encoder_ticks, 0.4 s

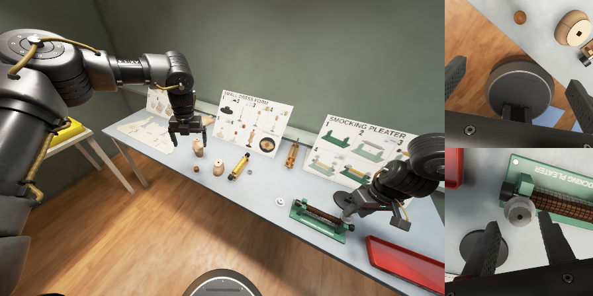R joints 110 74 -120 129 -79 -2 144, 353 -451 883, 0 0 -100, 1 100 0, 42. L joints 112 13 -113 82 -75 23 158, 584 141 990, 0 0 -100, 0 -100 0, 110. Torso joints 699. Base. Camera 132 1 1399, 72 1 -69, 2 -100 0
3305,2892,684,3516,1151,2027,3684,42,3320,2196,759,2983,1195,2315,3845,110,699,0,0,2048

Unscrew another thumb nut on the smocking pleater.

3280,2877,630,3493,1215,1986,3738,42,3322,2196,760,2983,1194,2316,3844,110,697,0,0,2048
